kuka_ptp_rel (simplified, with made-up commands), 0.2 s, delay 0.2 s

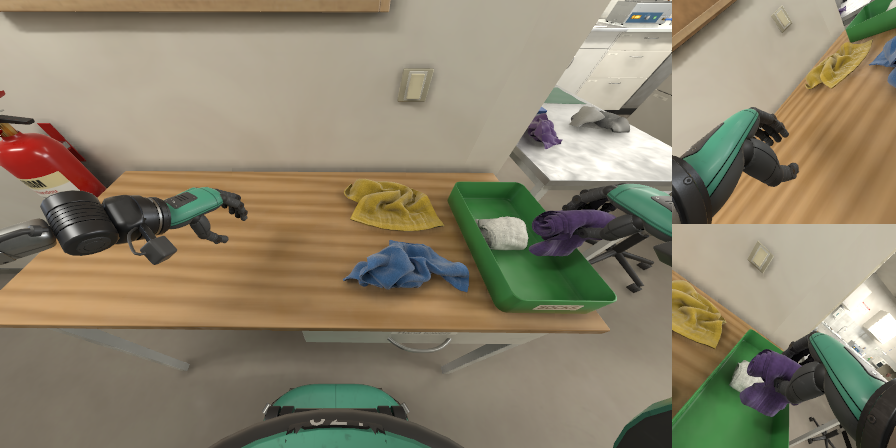R joints -32 40 53 132 63 -54 -1, 402 -444 1004, 41 -1 -91, 91 0 41, 15, tips 14 33 124, 22 63 125, 4 64 125, -13 60 122, -27 60 109. L joints 88 92 -98 134 56 -27 29, 438 222 951, 25 -15 -96, -83 48 -29, 44, tips 15 -18 124, 21 -77 125, 4 -76 125, -12 -77 121, -27 -78 109. Torso joints 265. Base. Head 0 43. Camera 126 0 1316, 66 0 -75, 0 -100 0

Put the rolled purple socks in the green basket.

R: PTP_REL {A1 0.69, A2 0.85, A3 -2.67, A4 -1.97, A5 -1.28, A6 1.51, A7 -0.10}
R: GRIP(0.8)
L: GRIP(44.3)
